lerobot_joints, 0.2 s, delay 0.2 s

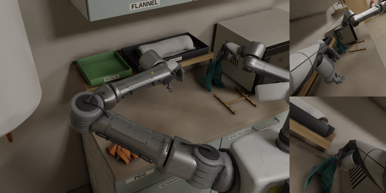R joints 64 51 -51 93 39 -49 53, 839 -185 186, 39 19 -90, 89 17 43, 0, tips 19 54 131, 27 61 136, 7 55 134, -11 52 132. L joints 87 79 -71 126 89 -41 28, 603 147 243, 8 -21 -97, -67 71 -21, 60, tips 12 -13 134, 24 -89 136, 7 -89 135, -11 -90 131. Torso joints 662. Base. Camera -419 521 996, 78 -18 -61, -23 -97 -1
{"right_j1.pos": 63.6, "right_j2.pos": 50.6, "right_j3.pos": -51.3, "right_j4.pos": 93.0, "right_j5.pos": 38.6, "right_j6.pos": -49.4, "right_j7.pos": 52.9, "right_grip.pos": 0, "right_thumb_x.pos": 19.3, "right_thumb_y.pos": 53.6, "right_thumb_z.pos": 130.8, "right_index_x.pos": 26.5, "right_index_y.pos": 60.8, "right_index_z.pos": 136.4, "right_middle_x.pos": 6.8, "right_middle_y.pos": 54.6, "right_middle_z.pos": 134.1, "right_ring_x.pos": -11.3, "right_ring_y.pos": 51.8, "right_ring_z.pos": 131.5, "left_j1.pos": 86.7, "left_j2.pos": 78.8, "left_j3.pos": -71.0, "left_j4.pos": 126.1, "left_j5.pos": 88.7, "left_j6.pos": -40.9, "left_j7.pos": 28.5, "left_grip.pos": 57, "left_thumb_x.pos": 12.5, "left_thumb_y.pos": -13.2, "left_thumb_z.pos": 133.8, "left_index_x.pos": 24.5, "left_index_y.pos": -89.1, "left_index_z.pos": 135.5, "left_middle_x.pos": 6.5, "left_middle_y.pos": -88.9, "left_middle_z.pos": 135.2, "left_ring_x.pos": -11.4, "left_ring_y.pos": -89.7, "left_ring_z.pos": 131.3, "t1.pos": 661.7, "forward.pos": 0.0, "left.pos": 0.0, "turn_left.pos": 0.0}

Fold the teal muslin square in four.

{"right_j1.pos": 66.0, "right_j2.pos": 53.9, "right_j3.pos": -50.2, "right_j4.pos": 95.5, "right_j5.pos": 42.9, "right_j6.pos": -47.7, "right_j7.pos": 47.6, "right_grip.pos": 0, "right_thumb_x.pos": 22.3, "right_thumb_y.pos": 81.0, "right_thumb_z.pos": 114.6, "right_index_x.pos": 19.6, "right_index_y.pos": 34.7, "right_index_z.pos": 124.4, "right_middle_x.pos": 6.0, "right_middle_y.pos": 46.0, "right_middle_z.pos": 129.5, "right_ring_x.pos": -11.3, "right_ring_y.pos": 51.7, "right_ring_z.pos": 131.5, "left_j1.pos": 86.7, "left_j2.pos": 78.8, "left_j3.pos": -71.0, "left_j4.pos": 126.1, "left_j5.pos": 88.7, "left_j6.pos": -40.9, "left_j7.pos": 28.5, "left_grip.pos": 58, "left_thumb_x.pos": 12.3, "left_thumb_y.pos": -13.3, "left_thumb_z.pos": 134.0, "left_index_x.pos": 24.5, "left_index_y.pos": -88.9, "left_index_z.pos": 135.5, "left_middle_x.pos": 6.6, "left_middle_y.pos": -88.4, "left_middle_z.pos": 134.8, "left_ring_x.pos": -11.4, "left_ring_y.pos": -89.5, "left_ring_z.pos": 131.3, "t1.pos": 661.7, "forward.pos": 0.0, "left.pos": 0.0, "turn_left.pos": 0.0}
